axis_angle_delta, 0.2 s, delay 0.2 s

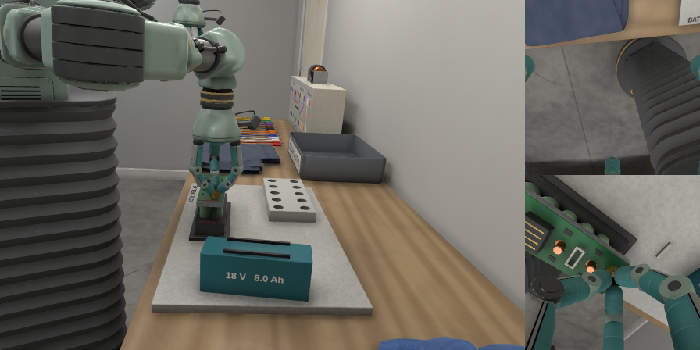R 332 -396 121, 0 0 -100, -30 -95 0, 6, tips 0 -9 144, 11 5 145, -10 7 145. L 440 103 331, 0 0 -100, 0 -100 0, 142, tips 0 82 147, 71 -41 147, -71 -41 147. Base. Camera 60 -1074 379, 46 83 -30, 88 -46 6

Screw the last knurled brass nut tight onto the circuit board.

right position: 0.0 0.1 -0.4; rotation: 0.00 0.00 -1.00 60.8; gripper: 0.0; thumb: 0.0 1.0 -0.5; index: -1.6 -0.8 -1.0; middle: 1.6 -1.1 -1.0
left position: 0.0 0.0 0.0; rotation: -0.65 0.75 0.12 0.1
base: 0.0 0.0 0.0
